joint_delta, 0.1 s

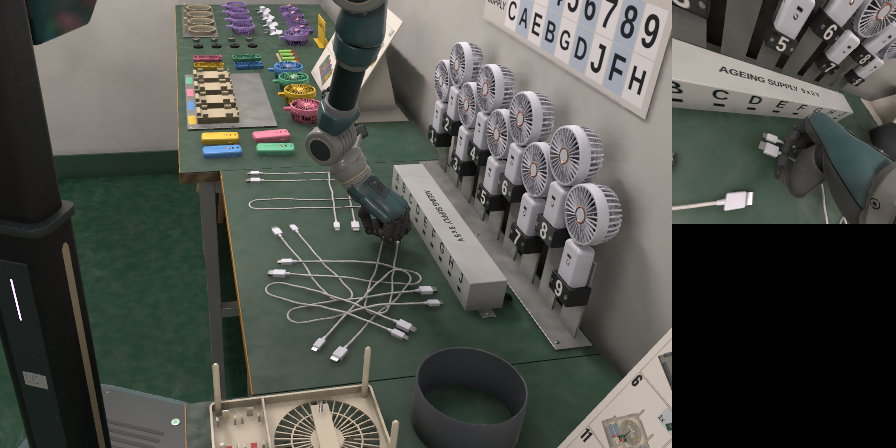R joints 17 90 -90 104 18 -54 168, 167 -563 810, 7 -1 -100, -14 -99 0, 0, tips 18 38 107, 19 52 108, 6 43 71, -10 40 63, -21 40 58. Torso joints 825. Base. Camera -902 -703 1470, 84 19 -51, 24 -97 4

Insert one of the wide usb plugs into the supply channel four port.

R501520504520505499494500t501504498i501496498m500500499r500500500l500500500 B500500500
